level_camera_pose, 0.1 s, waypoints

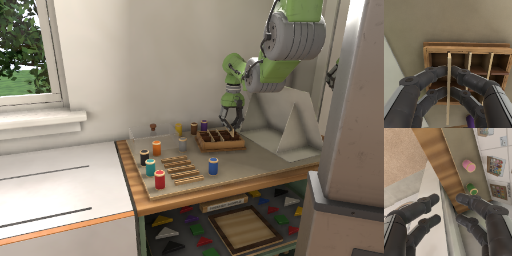R 632 244 1168, -13 96 26, -99 -14 1, 24, tips 18 -20 147, 18 20 147, -18 20 147, -18 -20 147. L 166 393 1064, 0 100 0, -99 0 -16, 0, tips 18 8 145, 18 -6 146, -18 -6 146, -18 8 145. Base. Camera 494, 0 35 94, 100 -1 0
R658561542487596526401486501024t500500500i500500500m500500500r500500500 L541598516500600500401500484000t500500500i500500500m500500500r500500500 B500500500

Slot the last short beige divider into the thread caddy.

R658561542487596525401486501023t500500499 L541601516501600493401500484000t500480488i500529482m500527483r500471483
